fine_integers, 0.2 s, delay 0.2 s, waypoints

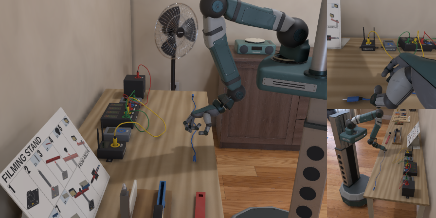R 342 261 73, 2 60 -80, 100 -2 0, 15, tips 17 26 107, 17 68 108, 7 43 74. Base. Camera -105 1453 698, 41 -83 -38, -90 -44 1
34242,26085,7340,-18713,-18339,-6320,1466,1736,2584,10657,1732,6784,10756,664,4316,7377,0,0,0

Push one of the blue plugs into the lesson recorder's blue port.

32091,27272,2117,-18202,-18959,-5945,1498,1725,2557,10583,1688,6749,10756,665,4317,7388,-10,0,-13
